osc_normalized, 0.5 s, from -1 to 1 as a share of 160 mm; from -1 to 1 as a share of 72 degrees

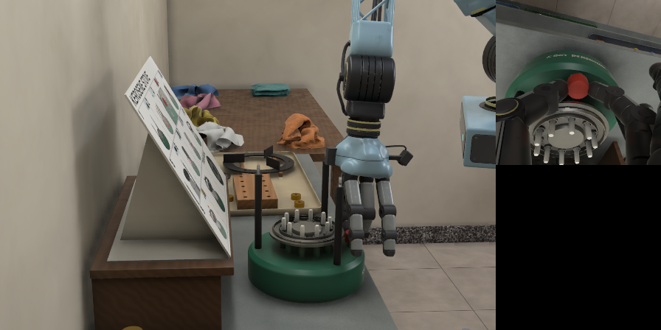R 366 416 895, 4 12 -99, -47 88 8, 22, tips 0 -24 174, 30 94 176, 0 21 177, -30 95 176. Base. Camera 241 1598 1369, 25 -92 -29, -96 -27 0

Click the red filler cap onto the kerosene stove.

[0.004, -0.003, 0.054, 0.000, 0.000, 0.000, 0.89, 0.000, -0.060, 0.024, 0.000, 0.000, 0.000, 0.000, 0.093, 0.050, 0.000, 0.000, 0.000, 0.000, 0.000, 0.000]
